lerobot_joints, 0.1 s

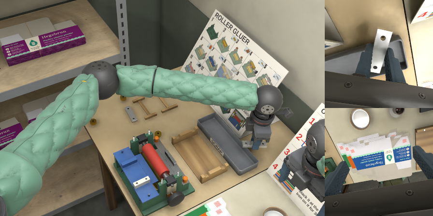R joints 98 28 -85 100 -82 97 -107, 751 2 304, 0 0 -100, 0 -100 0, 110. L joints 81 43 -85 83 83 -87 8, 907 300 79, 1 0 -100, -52 -85 -1, 21. Torso joints 628. Base. Camera 226 -247 1103, 35 59 -73, 87 -49 1
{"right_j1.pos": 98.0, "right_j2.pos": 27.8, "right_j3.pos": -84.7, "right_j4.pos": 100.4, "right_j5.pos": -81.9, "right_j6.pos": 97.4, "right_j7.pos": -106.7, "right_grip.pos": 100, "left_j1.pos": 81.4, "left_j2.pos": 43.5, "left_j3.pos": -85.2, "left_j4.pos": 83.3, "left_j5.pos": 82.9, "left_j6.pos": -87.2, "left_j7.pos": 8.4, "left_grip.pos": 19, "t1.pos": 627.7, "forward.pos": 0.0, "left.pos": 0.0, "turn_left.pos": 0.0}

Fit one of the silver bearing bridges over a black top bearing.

{"right_j1.pos": 98.1, "right_j2.pos": 27.8, "right_j3.pos": -84.7, "right_j4.pos": 100.2, "right_j5.pos": -81.8, "right_j6.pos": 97.5, "right_j7.pos": -106.8, "right_grip.pos": 100, "left_j1.pos": 82.7, "left_j2.pos": 47.8, "left_j3.pos": -85.6, "left_j4.pos": 91.9, "left_j5.pos": 84.6, "left_j6.pos": -88.7, "left_j7.pos": 17.2, "left_grip.pos": 0, "t1.pos": 625.6, "forward.pos": 0.0, "left.pos": 0.0, "turn_left.pos": 0.0}
